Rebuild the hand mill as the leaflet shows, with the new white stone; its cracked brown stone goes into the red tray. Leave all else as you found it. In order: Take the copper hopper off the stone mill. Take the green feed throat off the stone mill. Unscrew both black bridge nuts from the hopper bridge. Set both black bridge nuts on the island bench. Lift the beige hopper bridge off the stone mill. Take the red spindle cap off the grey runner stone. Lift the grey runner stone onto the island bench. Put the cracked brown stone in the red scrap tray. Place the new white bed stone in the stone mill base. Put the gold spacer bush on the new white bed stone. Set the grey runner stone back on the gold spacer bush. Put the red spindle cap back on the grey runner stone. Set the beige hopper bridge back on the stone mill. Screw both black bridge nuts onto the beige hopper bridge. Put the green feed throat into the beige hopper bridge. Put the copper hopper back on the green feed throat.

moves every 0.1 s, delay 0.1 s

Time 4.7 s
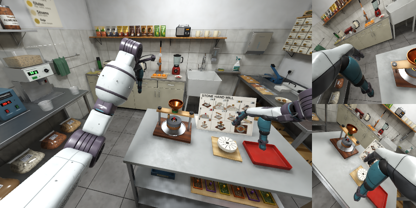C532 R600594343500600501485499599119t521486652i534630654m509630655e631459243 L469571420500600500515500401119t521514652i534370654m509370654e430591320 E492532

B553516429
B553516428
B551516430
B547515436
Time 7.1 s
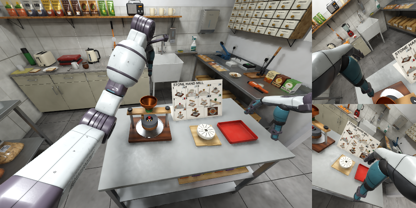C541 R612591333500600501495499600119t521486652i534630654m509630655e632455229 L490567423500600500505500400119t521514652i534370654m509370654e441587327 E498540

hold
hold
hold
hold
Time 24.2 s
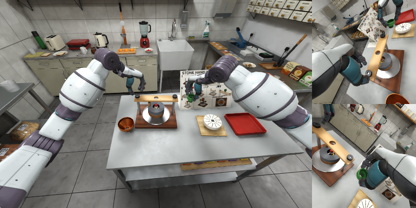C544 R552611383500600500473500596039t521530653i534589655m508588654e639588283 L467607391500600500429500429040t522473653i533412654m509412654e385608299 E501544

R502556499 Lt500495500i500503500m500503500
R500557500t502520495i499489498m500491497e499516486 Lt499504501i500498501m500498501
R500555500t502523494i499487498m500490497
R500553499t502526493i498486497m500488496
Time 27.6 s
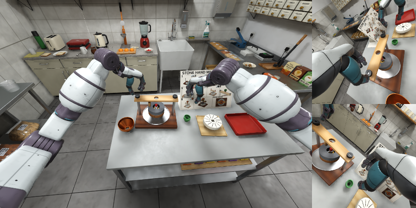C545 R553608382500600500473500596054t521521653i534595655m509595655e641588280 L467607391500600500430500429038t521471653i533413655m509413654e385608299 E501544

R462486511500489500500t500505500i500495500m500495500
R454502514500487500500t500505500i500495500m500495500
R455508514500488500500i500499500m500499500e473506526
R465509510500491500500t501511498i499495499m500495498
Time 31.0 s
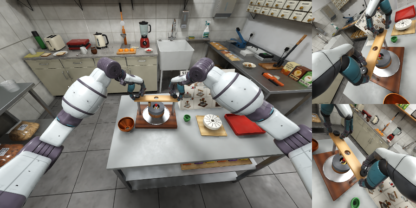C544 R529615390500600500450500587038t521529653i533587655m509587655e625594296 L467616391500600501430501429037t521471653i533413655m509413654e384612295 E501544

hold
hold
hold
hold
R500501500
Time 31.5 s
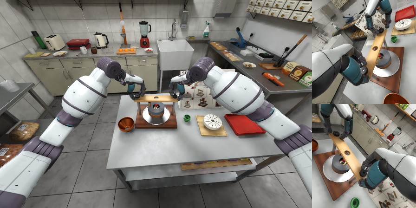C545 R529614390500600500450500587038t521529653i533587655m509587655e625593296 L467616391500600500430500429038t521471653i534413655m509413654e384612295 E501544

R500503500
R500504500
R500504500
R500504501 Li499500500
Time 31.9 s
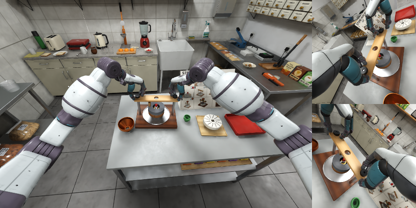C545 R529615390500600500450500587038t521529653i533587655m509587655e625594296 L467616391500600500430500429038t521471653i534413655m509413654e384612295 E501544

R501505500
R500500500
Ri500500499
hold
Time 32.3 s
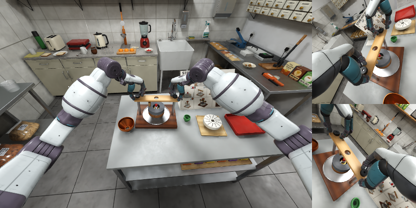C544 R528615390499600500450500587038t521529653i533587655m509587655e625594296 L467616391500600500430500429038t521471653i533413655m509413654e384612295 E501544

Li501500500
hold
Ri500500501
Rt500503500i500499501m500497500 Lt500497500i500503500m500502500
R501499500t500506500i500496500m500493500 L500499500t500494500i500506500m500506500
Rt500509500i500492500m500490500 L499499501t500491500i500509500m500509500
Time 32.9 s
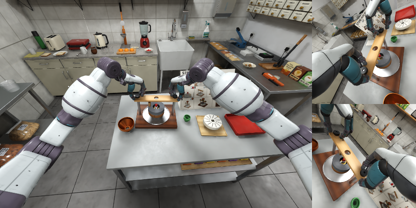C545 R529615390500600500450500587035t521530653i533586655m509586655e625594296 L467616391500600500430500429035t521470653i534415655m509414654e384612295 E501544

Rt500510500i500499500m500499500 Lt500501500m500510500
Rt500501499i500498499m500499498 L500500500t500497499i499501499m500501499
R500500499t501504498i499496498m500497497 Lt501490498i499502499m500500499
Rt501509496i499492498m500493497 Lt501484496i499505498m499503497
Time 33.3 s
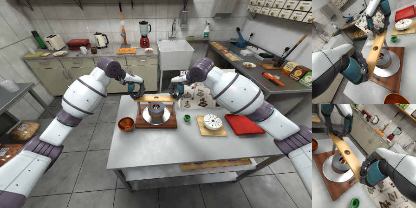C545 R529615390500600500450500587025t522538653i534585655m509582654e625594295 L467616391500600500430500429024t521466653i534421654m509421654e384612295 E501544

Rt501512496i499491498m500492497 Lt502484496
R500499499500497500500t501511497i499490498m499491498 L501499500500498500500t502484495i499506498m499505498
R501499499500490500500 L501499500500491500500
R501499499500484500500t501511497i499490498 L501499500500484500500t502483495i499508498m500506498
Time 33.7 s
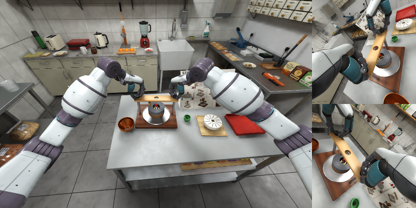C545 R529615390500600500447500585019t522541651i534582654m508580654e625594295 L466616391500600500432500427021t521463653i533422654m508422653e384612295 E501544

R501499499500481500500m500492497 L501499500500481500500
R501499499500481500500 L501499500501481500500
R500499499500481501500 L501499500501481500500
R500499498499481501500 L501499500500481500500
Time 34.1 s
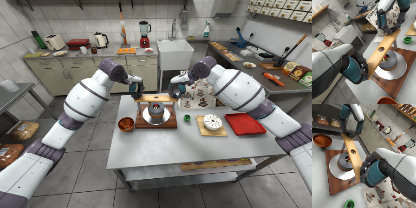C545 R529615390501600501426500568019t522542651i534582655m508580654e626592296 L466616390500600500454500411020t521463653i534422654m509422653e386614294 E501544

R501499498499481500500 L502499500500481500500
R500499498500484500500 L501499500500484500500
R500499498500491501500 L501499500501492501500
hold
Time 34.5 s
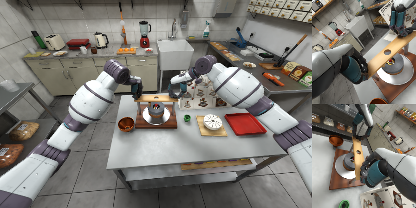C545 R529615390500600501412500548019t521542651i534581655m508580654e624591298 L467616390501600500477500403020t521463653i534423654m509422653e390617294 E501544

hold
Rt502509497i498493498m500493497 L501499500500500500500t502485496i499506498m500504499
R500500497t501504499i499497499m500497499 L501500500t501494499i500502500m500502500
Rt500499500i501500500m500501500 Lt500501500i500499500m500500499
Ri501500500 L501499500m500499500
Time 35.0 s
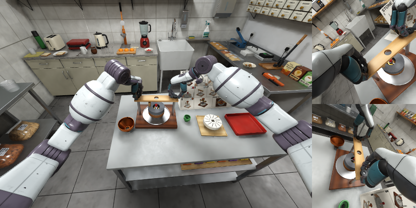C545 R529615390500600500412499547020t521541651i534582655m508581654e624591298 L467616391500600500477500403022t521464653i534422654m509422653e390617294 E501544

R500499498t500499500i500501500 Li500499500
Rt500499500m500500499 Lt501500500i500499500m500499500
R500500499t500497500i499502500m500501500 Lt501501500i500497500m500497500
R499500501t500496500i500504499m500503499 L502500501t501504500i500496500m500495500
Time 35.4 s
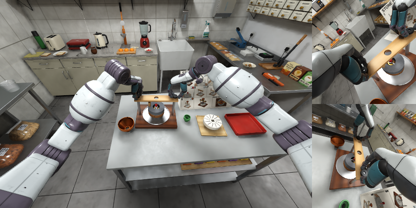C545 R529615390500600500412500547023t521540651i534584655m508583654e624591298 L467616391500600500477500403025t520466653i534421654m509421653e390617294 E501544

R492499513i500504500 L510499508m500497500
R485499525i500502500 L518499516i500498500
R480500525500500499500t500499500i500499500m501501500 L516500523
R476501518 L508501527t500496499
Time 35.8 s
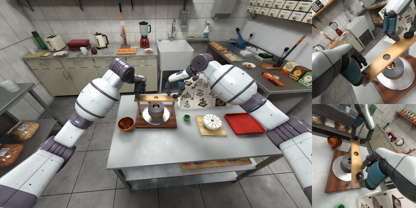C544 R525614397500600500412500547038t519528653i534587655m508586654e619591303 L472615395500600500477500403037t522474654i534417654m509417653e394616298 E501544

R473501505t504508499i500499500 L495501525t498493499
R475499492t505507499e493501504 L484499519t497493499
R486498481t504504500m500500501e505501496 L478498505t496497499
R499498477t501498501 L478498493
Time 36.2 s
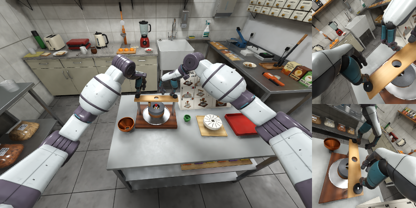C545 R515615397501600500412501547030t521536652i534586654m509586654e613591307 L470616404500600499477499403030t521467652i534417654m509417653e398614302 E501544

R513500480t500495501 L485500483t500502500i500498500m500498500
R521499487t499495501 L494500478t501504501
R523500498t498494501 L504500479t503505502m500498501
R522501509t495492501 L514501483t504506502
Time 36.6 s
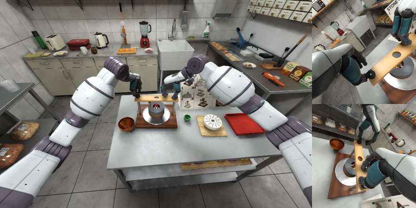C545 R521614390500600501412500547030t525536652i534586654m509586655e619591303 L464615397500600501477501403030t518466652i534415654m509415653e391615297 E501544

R515501519t493493501 L522500494t506505501
R506501526t489495501 L525501505
R492501525t490502500 L519501517t506497500
R480501518t494507499 L508501525t504494500
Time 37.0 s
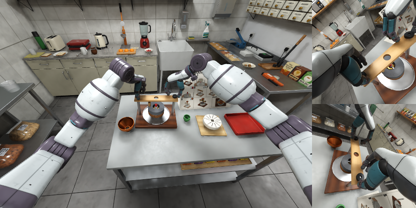C544 R524614397500600500412500547044t520522654i534586654m509586655e618590304 L472615395500600500477500403041t522476654i534415654m509415654e394617298 E501544

R474500504t498508499 L495500524t501494500
R476499492t501508499 L485499518t498495499
R487499482t503505499 L480498506t496497499
R499500477t505502500 L479499494t496500500
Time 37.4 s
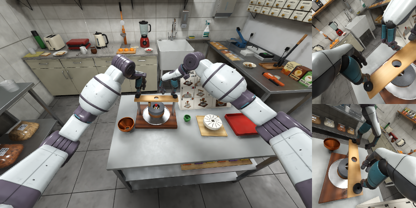C545 R516614397500600500412501547035t516531653i534586654m509586655e613591307 L469616404500600500477500403033t525468653i534415654m509415654e398614302 E501544

R512499480t505498501 L485500483t497503500
R521500486t504495501 L494501477t498505501
R524501498t502492501 L505501478t500508501
R524501509t498490501 L515500482t502508501
